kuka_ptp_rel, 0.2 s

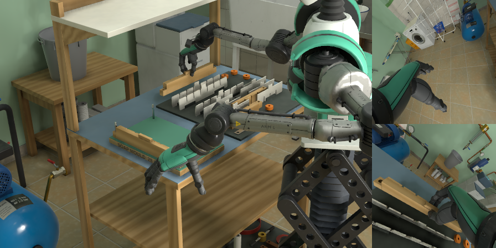R joints 34 41 3 51 28 -56 5, 546 -617 902, 0 0 -100, 86 -51 0, 15, tips 15 32 124, 24 61 126, 6 62 125, -10 42 57, -22 41 52. L joints 88 119 -90 129 82 -50 13, 336 449 1069, 0 0 -100, -100 0 0, 96, tips 15 12 123, 21 -106 124, 4 -106 125, -13 -107 122, -28 -104 102. Torso joints 352. Base. Camera 46 1548 1833, 21 -86 -47, -98 -22 -3

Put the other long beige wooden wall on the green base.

R: PTP_REL {A1 0.21, A2 0.08, A3 -0.02, A4 -0.01, A5 0.02, A6 -0.21, A7 -0.06}
R: GRIP(0.1)
R: SET_little({little_x -0.4, little_y 1.0, little_z -1.2})
L: PTP_REL {A1 -0.01, A2 -0.05, A3 0.01, A4 0.01, A5 -0.04, A6 -0.02, A7 0.07}
